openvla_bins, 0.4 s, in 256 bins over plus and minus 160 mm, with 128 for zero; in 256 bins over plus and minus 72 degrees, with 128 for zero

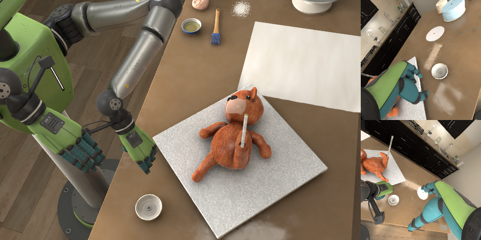R -234 64 883, 8 53 84, 88 37 -31, 96, tips 15 -12 123, 21 106 124, 4 106 125, -13 107 122, -28 104 102. L -118 131 1137, 8 52 85, -63 -63 45, 25, tips 15 -19 124, 15 -75 125, 6 -43 74, -10 -40 66, -21 -39 59. Camera 1183, -8 -53 -84

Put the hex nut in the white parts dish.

done
